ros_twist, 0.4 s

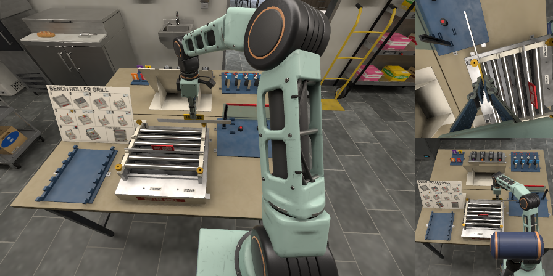R 546 229 226, 0 -1 -100, -100 -1 0, 3. Base. Head 3 50. Camera -3 139 717, 64 3 -76, 5 -100 0

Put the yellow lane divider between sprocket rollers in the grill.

twist: {linear: {x: -0.126, y: 0.216, z: -0.013}, angular: {x: 0.00, y: 0.00, z: 0.00}}
gripper: {position: 0.000}
cmd_vel: {linear: {x: 0.000, y: 0.000}, angular: {z: 0.000}}
head: {pan: 0.00, tilt: 0.00}
